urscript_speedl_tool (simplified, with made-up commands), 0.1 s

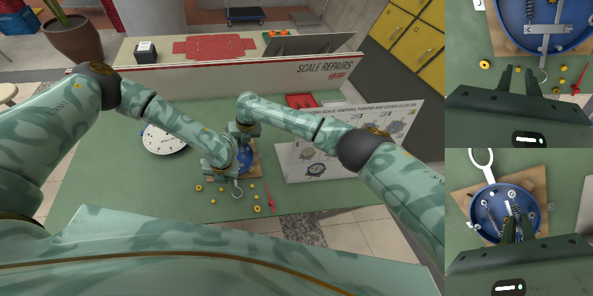R 78 553 362, 0 100 1, 100 0 9, 14. L -4 568 218, 0 100 -1, 99 0 -15, 27. Base. Head 9 58. Camera 633, 0 85 53, 100 0 0

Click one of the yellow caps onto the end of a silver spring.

right: speedl(in_tool([0.006, 0.004, 0.033, 0.00, -0.06, -0.05]), a=5)
right: rq_move(255)
left: speedl(in_tool([-0.005, 0.006, 0.002, 0.00, 0.00, 0.00]), a=5)
left: rq_move(192)
set_base([0.000, 0.000, 0.00])
set_head([0.00, 0.00])
